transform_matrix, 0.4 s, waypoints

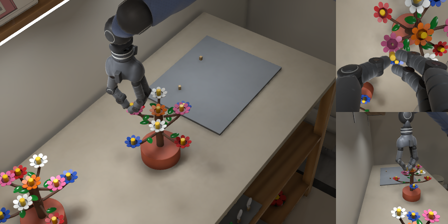R 861 119 257, -3 0 -100, -100 0 3, 4, tips 0 -14 177, 15 15 179, -15 10 177. Base. Camera 306 1153 1390, 27 -65 -71, -93 -36 -3
matrix: 0.003 -1.000 -0.029 0.861 -1.000 -0.003 0.001 0.119 -0.001 0.029 -1.000 0.257; gripper: 0.004; thumb: 0.000 -0.014 0.177; index: 0.015 0.015 0.179; middle: -0.015 0.010 0.177
base: 0.000 0.000 0.000

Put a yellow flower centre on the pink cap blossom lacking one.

matrix: 0.002 -1.000 -0.028 0.861 -1.000 -0.002 0.001 0.107 -0.001 0.028 -1.000 0.253; gripper: 0.000; thumb: 0.000 -0.011 0.176; index: 0.015 0.012 0.177; middle: -0.015 0.009 0.177
